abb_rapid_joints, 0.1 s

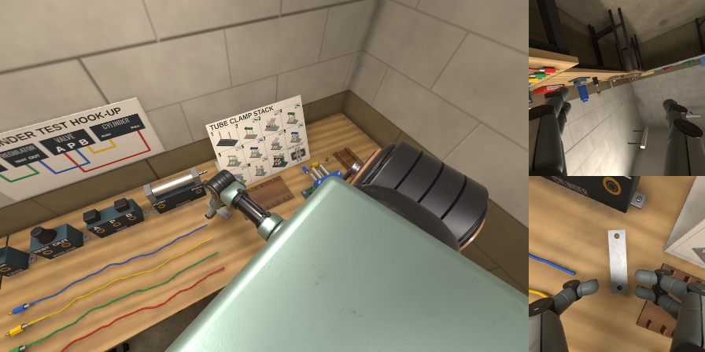R joints 5 0 86 0 -74 84, 506 -237 51, 28 0 -96, 10 -99 3, 44, tips 0 -31 129, 12 30 130, -12 30 130. L joints -42 21 104 -73 -51 5, 302 502 133, 63 72 -29, -65 70 30, 126, tips 0 75 145, 12 -74 147, -12 -74 147. Torso joints 932. Base. Head -47 54. Camera 101 -53 824, 40 -43 -81, -73 -68 0
T_ROB_R: MoveAbsJ [4.5,-0.1,85.8,-0.2,-74.1,84.1], vmax, fine, tool0;
T_ROB_R: g_MoveTo 43.7;
T_ROB_R: Set_thumb [0.0,-31.2,129.3];
T_ROB_R: Set_index [11.5,29.5,130.3];
T_ROB_R: Set_middle [-11.5,29.7,130.1];
T_ROB_L: MoveAbsJ [-42.1,20.6,104.2,-73.5,-51.0,5.2], vmax, fine, tool0;
T_ROB_L: g_MoveTo 126.1;
T_ROB_L: Set_thumb [0.0,75.1,145.4];
T_ROB_L: Set_index [11.5,-74.1,146.5];
T_ROB_L: Set_middle [-11.5,-74.1,146.5];
Set_torso [932.1];
Set_base [0.0,0.0,0.0];
Set_head [-47.2,54.0];

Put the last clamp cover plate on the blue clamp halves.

T_ROB_R: MoveAbsJ [16.3,0.0,68.4,0.0,-79.6,84.1], vmax, fine, tool0;
T_ROB_R: g_MoveTo 44.1;
T_ROB_R: Set_thumb [0.0,-31.2,128.8];
T_ROB_R: Set_index [11.5,30.4,130.3];
T_ROB_R: Set_middle [-11.5,30.0,130.2];
T_ROB_L: MoveAbsJ [-42.1,20.6,104.2,-73.6,-51.1,5.4], vmax, fine, tool0;
Set_base [0.0,-0.2,0.0];
